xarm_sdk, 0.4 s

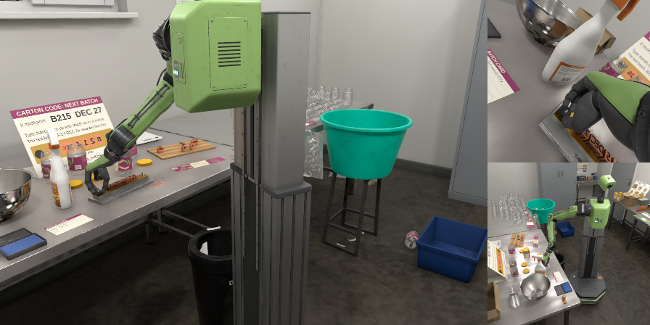R 278 -504 45, 2 -2 -100, 75 -66 3, 15, tips 12 32 123, 24 64 125, 6 61 124, -10 40 63. Base. Camera 450 919 614, -44 -83 -33, -88 47 -1
arm.set_servo_cartesian([278.0, -504.2, 44.6, 178.4, 0.1, 48.8])
arm.set_gripper_position(136)
arm.move_thumb(11.9, 32.3, 123.1)
arm.move_index(23.8, 64.1, 124.9)
arm.move_middle(6.4, 61.1, 124.2)
arm.move_ring(-9.7, 40.0, 63.1)
base.move(0.0, 0.0, 0.0)

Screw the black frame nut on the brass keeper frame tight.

arm.set_servo_cartesian([280.2, -503.0, 45.6, 177.2, -0.4, 16.5])
arm.set_gripper_position(3)
arm.move_thumb(17.1, 55.1, 115.0)
arm.move_index(21.8, 51.1, 120.9)
arm.move_middle(5.4, 50.1, 120.2)
arm.move_ring(-9.7, 40.1, 58.5)
base.move(0.0, -0.1, 0.0)
